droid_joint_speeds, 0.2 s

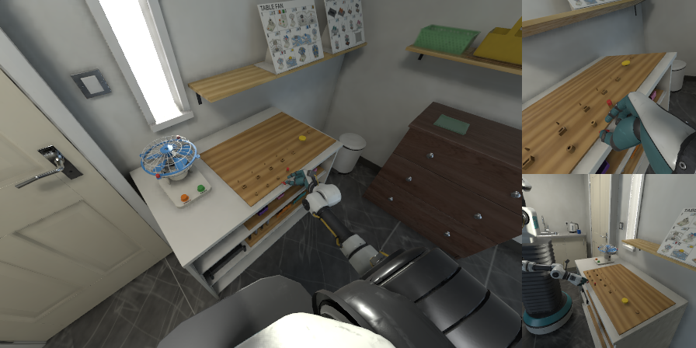R joints -3 30 87 31 -20 67, 514 -405 46, 62 54 -57, 66 -75 0, 7, tips 15 31 125, 16 63 126, 7 43 74, -10 40 66, -22 39 60. Torso joints 385. Base. Head -26 47. Camera 70 -40 705, 60 -30 -74, -44 -90 0

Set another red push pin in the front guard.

[0.04, -0.02, -0.04, 0.03, -0.01, -0.05, 0.92, 0.000, 0.000, 0.000, 0.000, 0.000, 0.000, 0.000, 0.000, 0.000, 0.000, 0.000, 0.000, 0.000, 0.000, 0.000, 0.000, 0.000, 0.000, 0.00, 0.00, 0.00]
